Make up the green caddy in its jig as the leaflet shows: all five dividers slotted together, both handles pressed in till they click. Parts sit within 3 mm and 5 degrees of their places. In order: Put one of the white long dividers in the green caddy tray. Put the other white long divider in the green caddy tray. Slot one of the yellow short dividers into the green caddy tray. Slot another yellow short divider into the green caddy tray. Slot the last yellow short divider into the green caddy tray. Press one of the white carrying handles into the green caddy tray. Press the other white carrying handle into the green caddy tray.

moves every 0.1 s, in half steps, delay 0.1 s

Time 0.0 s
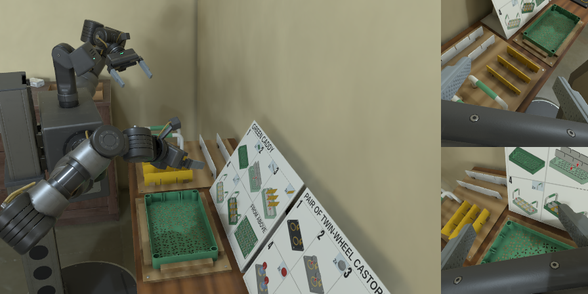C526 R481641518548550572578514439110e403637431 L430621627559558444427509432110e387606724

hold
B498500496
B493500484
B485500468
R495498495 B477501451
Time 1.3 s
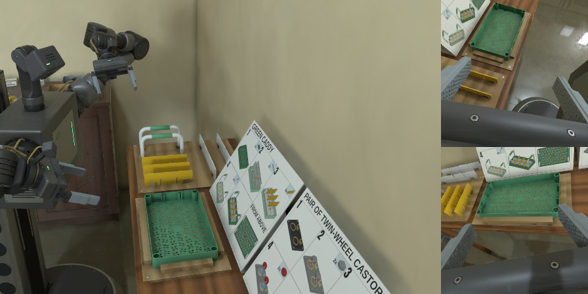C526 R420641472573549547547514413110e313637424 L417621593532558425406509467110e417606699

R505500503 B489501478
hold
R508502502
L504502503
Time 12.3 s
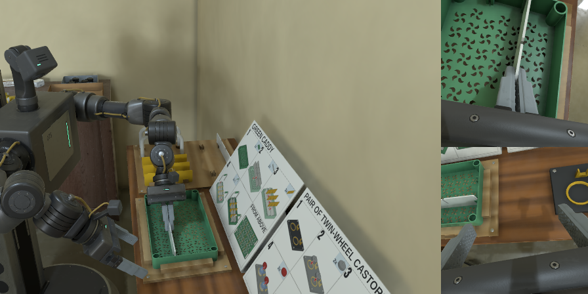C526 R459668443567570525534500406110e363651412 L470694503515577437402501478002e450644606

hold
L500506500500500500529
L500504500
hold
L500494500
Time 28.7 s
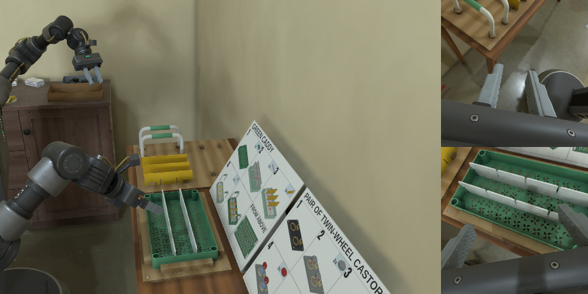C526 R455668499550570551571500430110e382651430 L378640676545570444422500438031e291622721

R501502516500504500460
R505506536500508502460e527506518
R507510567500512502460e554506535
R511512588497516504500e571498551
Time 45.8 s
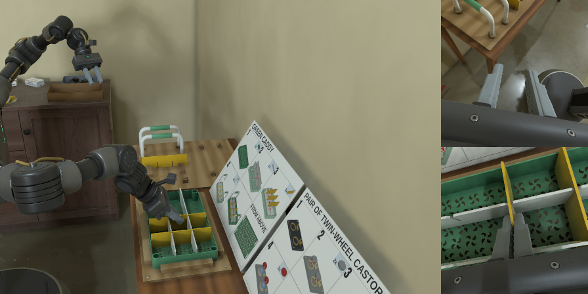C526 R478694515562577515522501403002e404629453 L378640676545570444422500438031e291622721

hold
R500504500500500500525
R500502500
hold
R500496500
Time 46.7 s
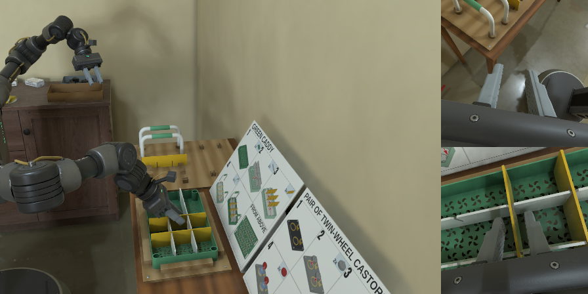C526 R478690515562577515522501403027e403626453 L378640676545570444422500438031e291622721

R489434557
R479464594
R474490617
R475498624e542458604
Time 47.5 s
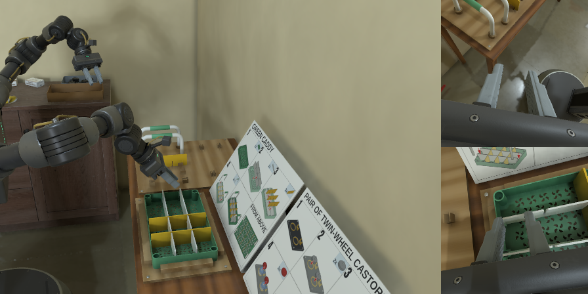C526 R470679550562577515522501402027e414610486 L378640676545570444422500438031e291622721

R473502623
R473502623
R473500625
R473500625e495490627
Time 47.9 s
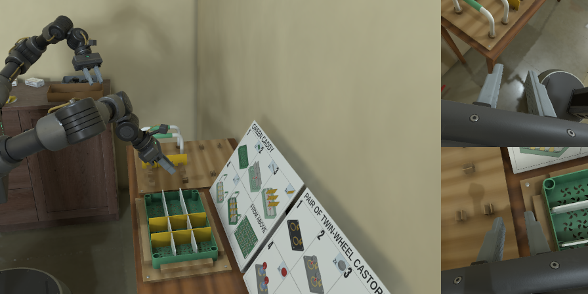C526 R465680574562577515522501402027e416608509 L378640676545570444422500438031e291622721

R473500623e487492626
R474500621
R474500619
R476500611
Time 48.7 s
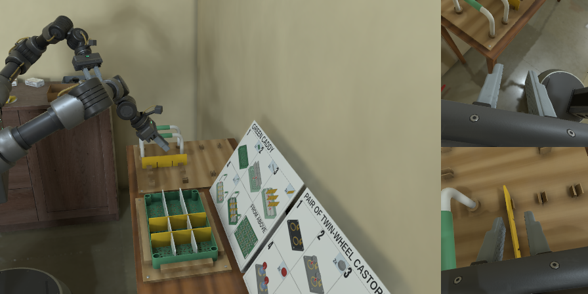C526 R457680613562577515522501402027e410609546 L378640676545570444422500438031e291622721

hold
hold
hold
R500516500498500500500
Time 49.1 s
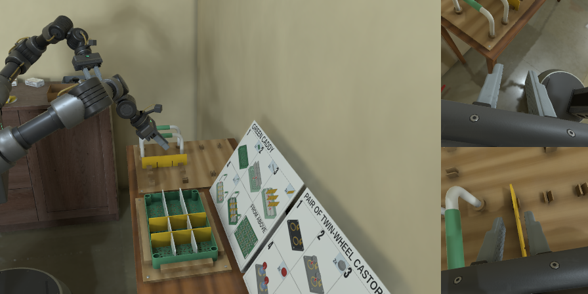C526 R457680614562577515522501403027e410609546 L378640676545570444422500438031e291622721

R500534500
R500554500
R502562500
R500560500
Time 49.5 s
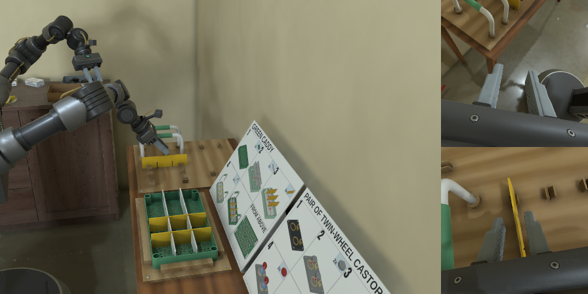C526 R457688614562577514522500402027e411614547 L378640676545570444422500438031e291622721

R500550500
R498530500
hold
hold
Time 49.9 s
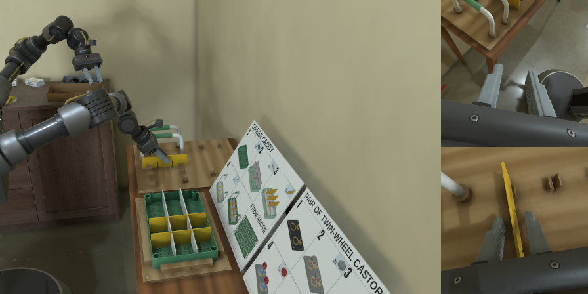C526 R457695614563577514522500402027e413618548 L378640676545570444422500438031e291622721

hold
hold
R500500500500500500473
hold
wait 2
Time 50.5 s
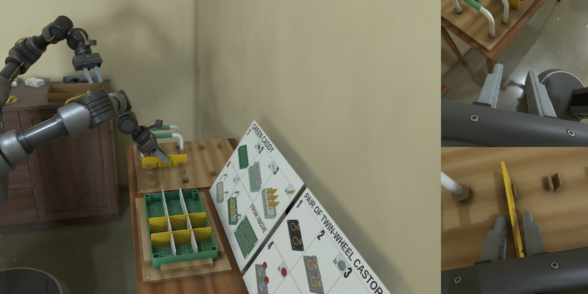C526 R457695614563577514522500402007e413618548 L378640676545570444422500438031e291622721

hold
hold
R500496500
R500482500e494484499
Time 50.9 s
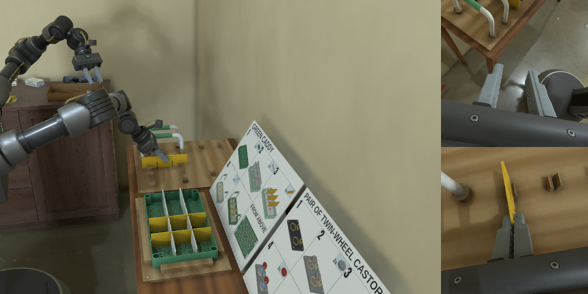C526 R457695614562577514522500402002e413618548 L378640676545570444422500438031e291622721

R500462498e491472496
R501436494e486458489
R503418484e486450477
R509424457
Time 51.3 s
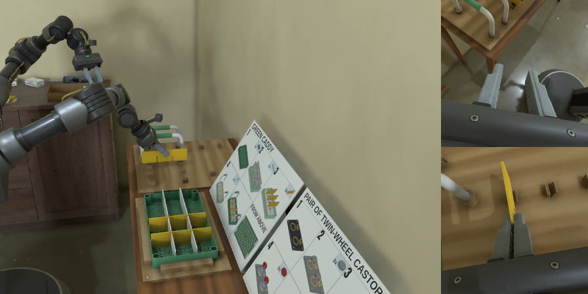C526 R457685613563577514522500403002e411612546 L378641676545570444422500438031e291622721

R517444424
R523474396500500500500
R525490385
R524500382
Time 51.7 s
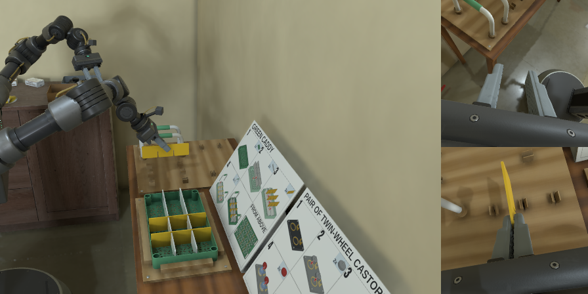C526 R461677596563577514522500403002e414606529 L378640676545570444422500438031e291622721

R524500380e513496384
R524502382e507500385
R526502381e501504382
R526502381e497512381
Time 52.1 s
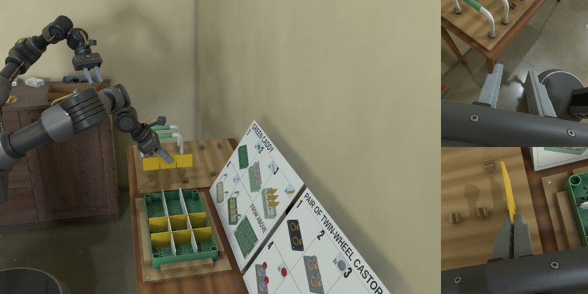C526 R465678574563576514522500403002e416606507 L378640676545569444422500438031e291622721

R526502381e492516380
R524502380e485520381
R524500382e481524384
R523500386e475526391
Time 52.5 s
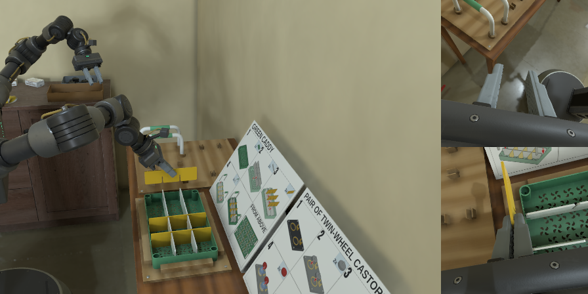C526 R470678551563577515522500403002e413610484 L378640676545569444422500438031e291622721

R522502392e473528401
R519502416e475524422
R514500442e482516447
R506500471
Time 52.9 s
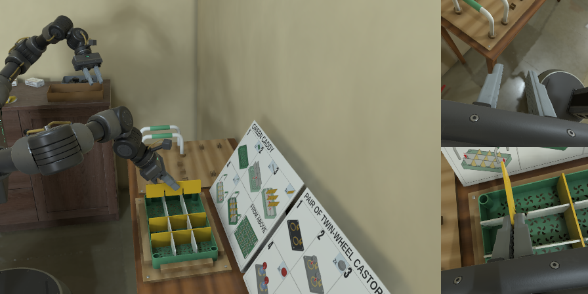C526 R473678534563577515522500403002e409615469 L378640676545570444422500438031e291622721

hold
hold
hold
R500500498
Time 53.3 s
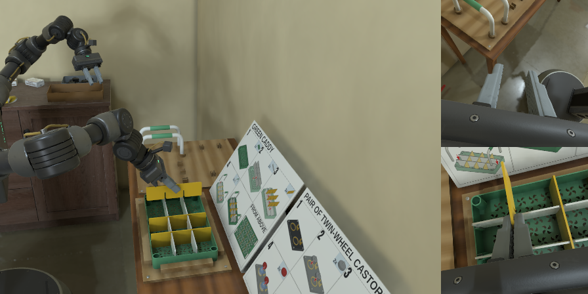C526 R474678533563577514522500403002e408615467 L378640676545570444422500438031e291622721

R500506498
R500518498
R500528500
R500532500
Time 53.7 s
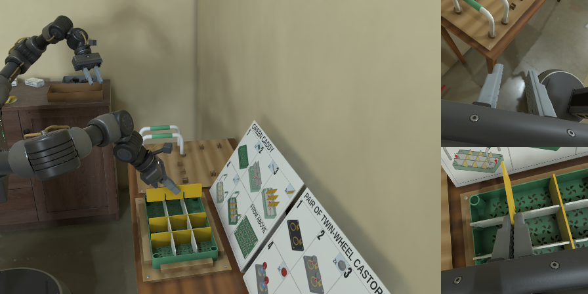C526 R474681533563577514522500402002e409616467 L378640676545570444422500438031e291622721

R498530500
R498528500
R498528500
R500528500
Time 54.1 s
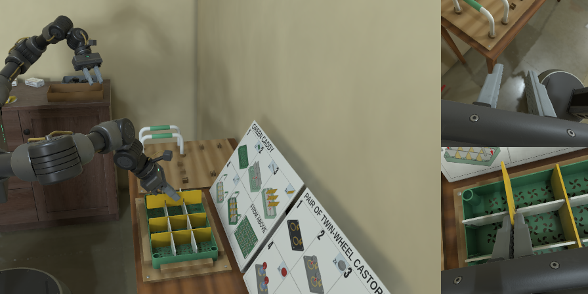C526 R474687533563577514522500402002e410619467 L378640676545570444422500438031e291622721

R500528500
R500528500
R500526500
R500526500
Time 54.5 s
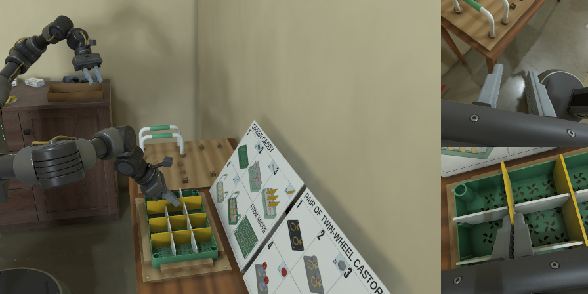C526 R474692533563577514522500402002e411622467 L378640676545570444422500438031e291622721

R500520502
hold
hold
hold
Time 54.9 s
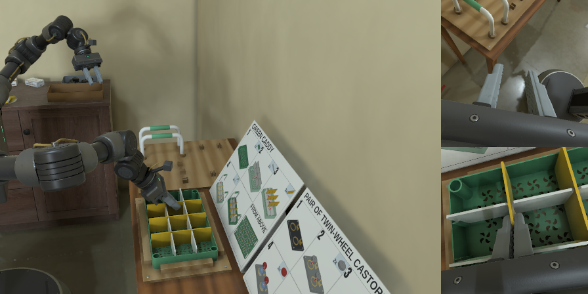C526 R474694533563577514522500403002e412623467 L378640676545570444422500438031e291622721

hold
R500504498502500500540
R500502498500500500540
R500502498500500500540
R502494500500500500529
R500480500
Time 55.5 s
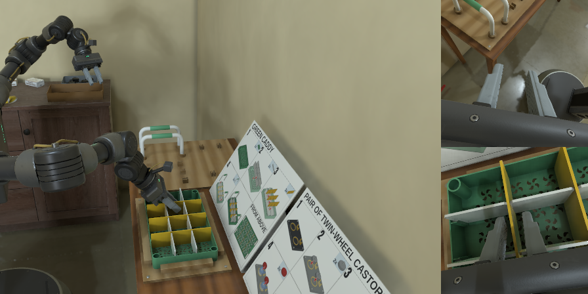C526 R474694533562577514522500403036e412624467 L378640676545570444422500438031e291622721

R500460500e492476500
R500436502e485462501
R498418508e484452507
R491420535
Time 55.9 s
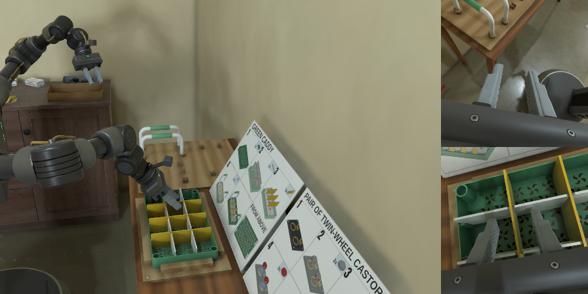C526 R474686533562577515522500403044e409618467 L378640676545570444422500438031e291622721

R485436566
R481462596
R480480610500500498500
R476490618e520466612
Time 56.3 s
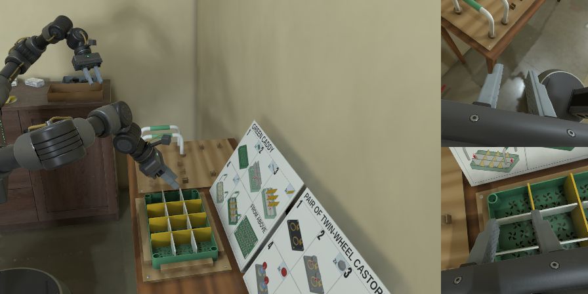C526 R470675549563577515522500403044e412610481 L378640676545570444422500438031e291622721

R476492618e515468617
R474490617
R476490618
R476490618
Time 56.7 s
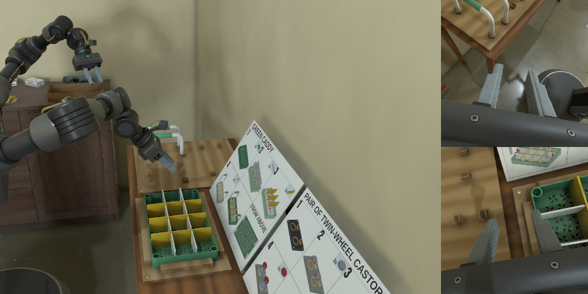C526 R466673568563576515522501403044e414604503 L378640676545570444422500438031e291622721

R476490618
R474490617500500498500
R474490617e480490620
R474492617
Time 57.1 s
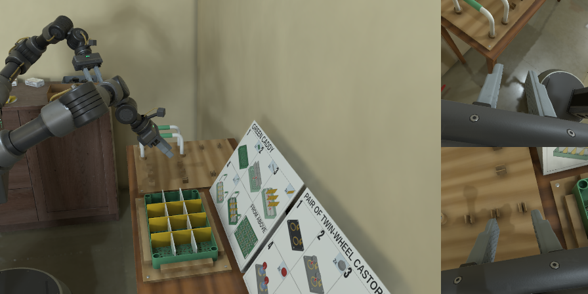C526 R462672590563576515522500402044e413603525 L378640676545570444422500438031e291622721

R476490618
R477490616
R477490616500500498500
R476490611
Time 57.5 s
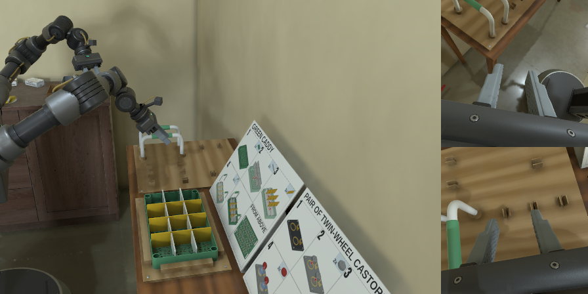C526 R458670612564576515522500402044e406604547 L378640676545570444422500438031e291622721

R477492604
R483492582
R488494559
R494496529
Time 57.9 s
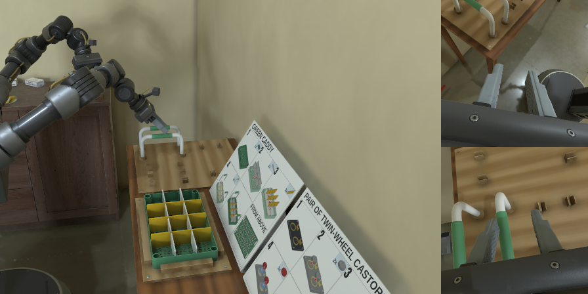C526 R453668632564576514522500402044e398607563 L378640676545570444422500438031e291622721

hold
hold
hold
hold
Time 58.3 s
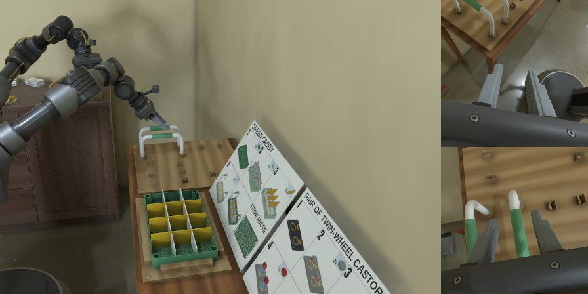C526 R453668633564575515522500402044e397608564 L378640676545570444422500438031e291622721

R500514500
R500530500
R500550500
R502558500
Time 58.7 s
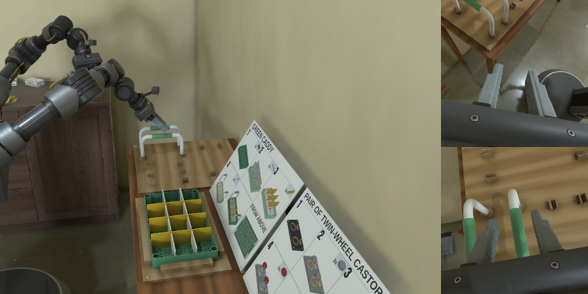C526 R453673633564575515522500402044e399610565 L378640676545570444422500438031e291622721

R502556500
R500546500e507520504
R500526500
hold
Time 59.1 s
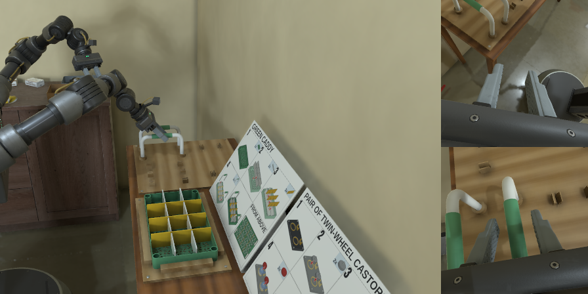C526 R453681633564575515522500402044e400614565 L378640676545570444422500438031e291622721

hold
hold
R498500500500498500460
R498500498500500500460
R500500498500500500460
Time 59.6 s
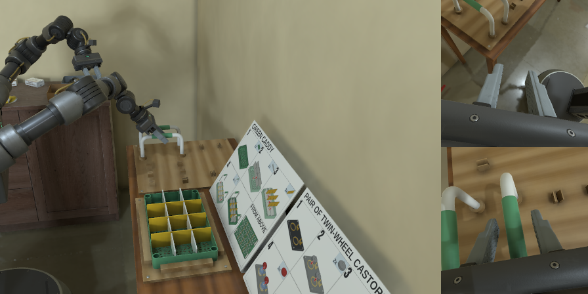C526 R453682633564575515523500403043e401614565 L378640676545570444422500438031e291622721

R500500500500500500463
R500500500
hold
R500490500
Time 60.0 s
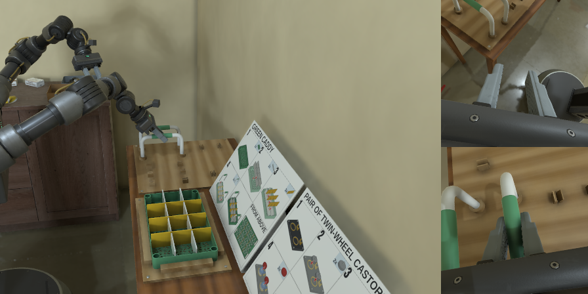C526 R453682633564575515523500403018e401614565 L378640676545570444422500438031e291622721

R500472500
R500444498
R500420492
R506414471
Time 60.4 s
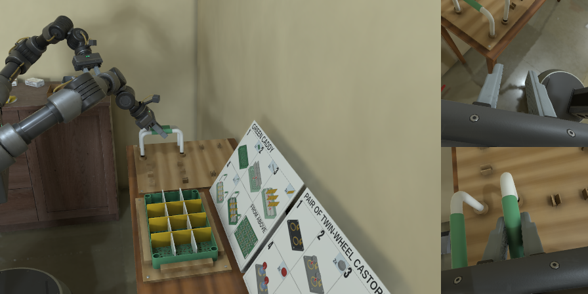C526 R453673633564575515523500403018e399610564 L378640676545570444422500438031e291622721

R513430435
R521458404e521440408
R528482383e528448391
R527496377
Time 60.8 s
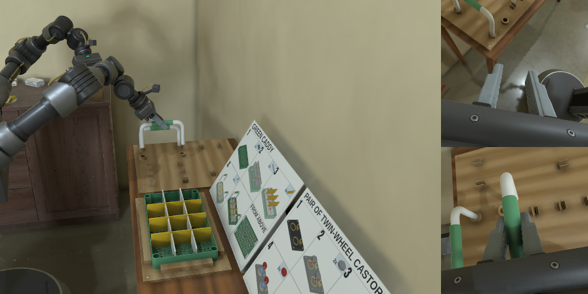C526 R457664618565575515523500403018e402599549 L378640676545570444422500438031e291622721

R525500375
R527500375
R527502375
R527502375e517494383
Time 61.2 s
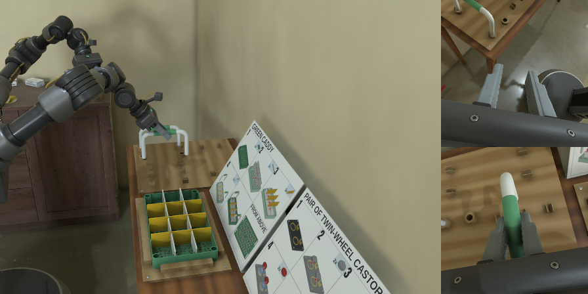C526 R462664594564575515523500403018e409597526 L378640676545569444422500438031e291622721

R527500377
R527500375498500500500
R527500377
R527500375
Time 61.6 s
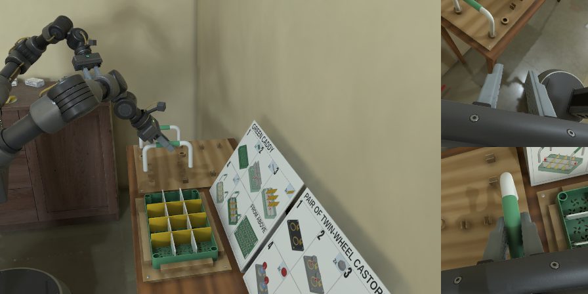C526 R467664571565575515523500403018e410597503 L378640676545569444422500438031e291622721

R527500377
R527502375
R527500377
R527500375
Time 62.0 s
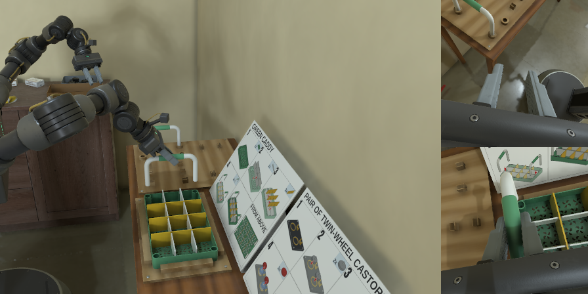C526 R472664548564575515523500403018e408603481 L378640676545569444422500438031e291622721

R527500375
R527502375
R527500375
R527500377e462540417
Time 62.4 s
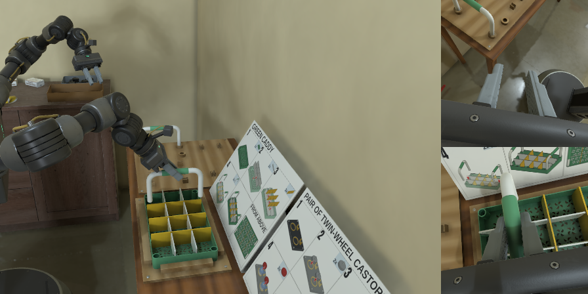C526 R477664524564575515523500403018e402611461 L378640676545570444422500438031e291622721

R527500377e460538425
R527500377e459538431
R527500377e463540440
R526500379e466538448
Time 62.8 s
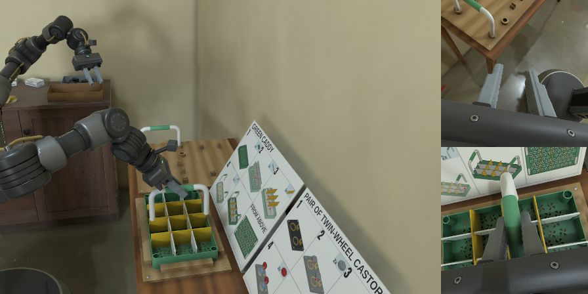C526 R482664501564575515523500403018e395619448 L378640676545570444422500438031e291622721

R526500381e470536455
R523500398
R516500422
R510500451
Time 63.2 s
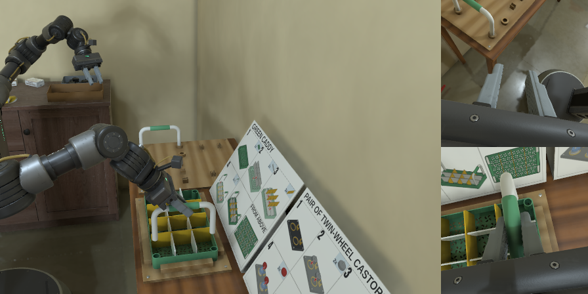C526 R486665481564575515523500403018e390624441 L378640676545570444422500438031e291622721

hold
hold
hold
hold
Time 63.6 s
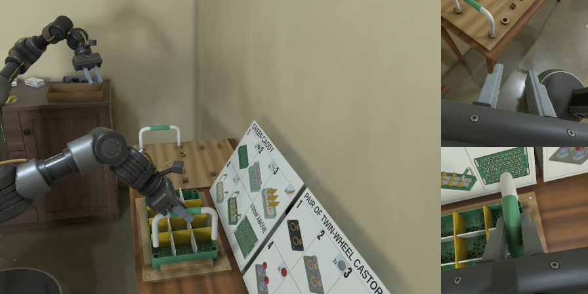C526 R487665478564575515523499403018e390625440 L378640676545570444422500438031e291622721

hold
R500514500
R500530500
R500542500
R502542500
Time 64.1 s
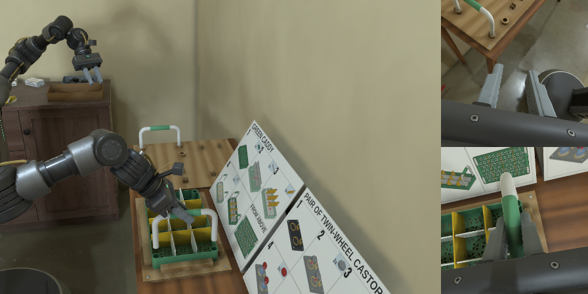C526 R487668478564575514523499403018e390627439 L378640676545570444422500438031e291622721

R500536500e503528495
R500532500
R498526498
R500522500
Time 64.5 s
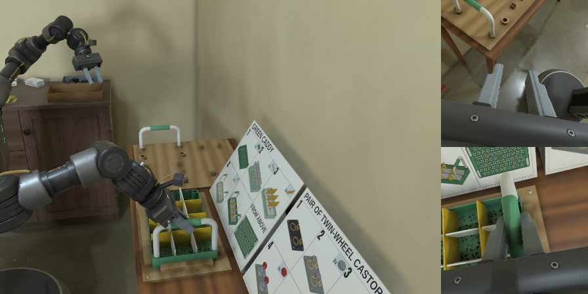C526 R487675478564575514523499403018e390632438 L378640676545570444422500438031e291622721

R500518500
R500522500
hold
hold
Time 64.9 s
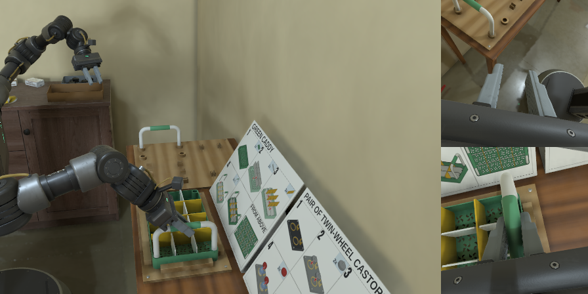C526 R487676478566574514523499403018e390632438 L378640676545569444422500438031e291622721

R500514498
R500506498
R500504498
hold
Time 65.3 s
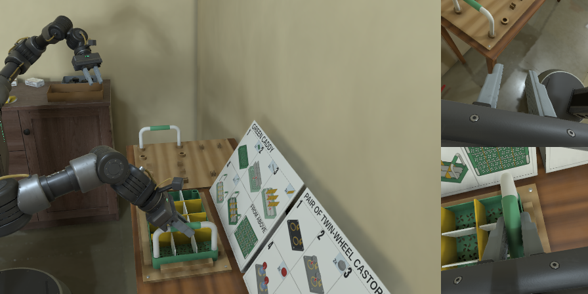C526 R487676478565574515523500403018e390633438 L378640676545570444422500438031e291622721

hold
R500502500500502502526
hold
R500500500
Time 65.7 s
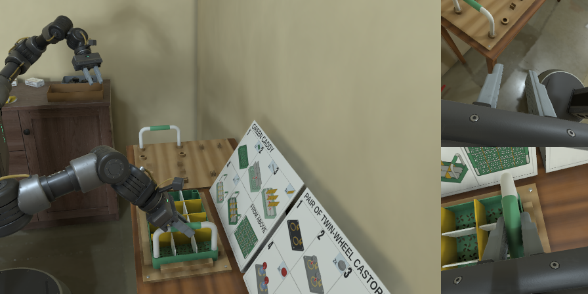C526 R487676478565575515522500402025e390632438 L378640676545570444422500438031e291622721

R500494498
R500478500
R500460500
R499436504
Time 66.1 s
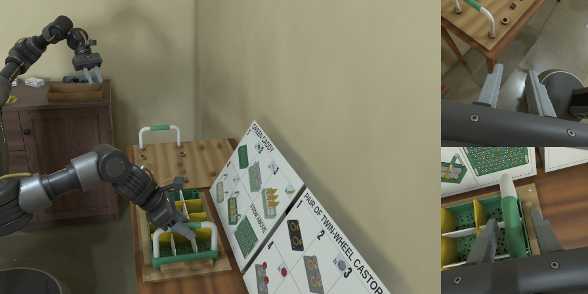C526 R487674478565575514522500402044e390631439 L378640676545570444422500438031e291622721

R498420510
R492426541
R483448574504498503500
R477476602505498503500e520462533
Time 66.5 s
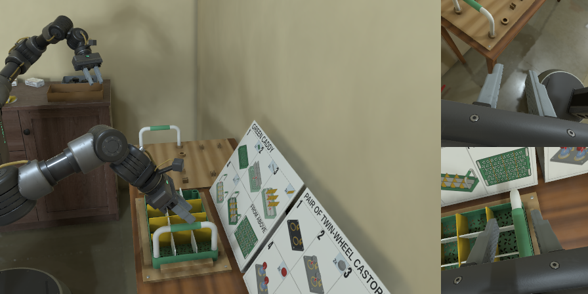C526 R486661483564575515522500402044e392624443 L378640676545570444422500438031e291622721

R475496613505500503500
R474506619505500503500
R472510621505500503500
R474510621507500504500
